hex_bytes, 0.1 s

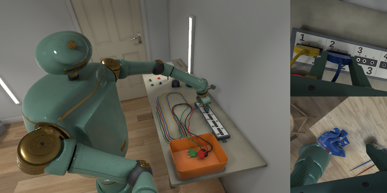R -61 632 22, 0 100 0, -25 0 -97, 110. L 319 783 861, 25 97 3, 14 0 -99, 44. Base. Camera 839, -8 59 80, 99 14 0

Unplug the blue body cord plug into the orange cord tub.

7FC8027FF80080080000082D7FF7427FC7F6828B0D800800800
